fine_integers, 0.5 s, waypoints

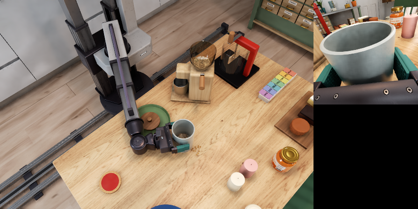R 771 -153 72, 50 87 0, 87 -50 0, 94. Camera 1071 -463 954, -46 31 -83, 65 75 -8
77121,-15297,7151,-15844,-9123,-15782,9369

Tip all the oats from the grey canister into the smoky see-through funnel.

77197,-15302,7149,-15848,-9117,-15789,5369
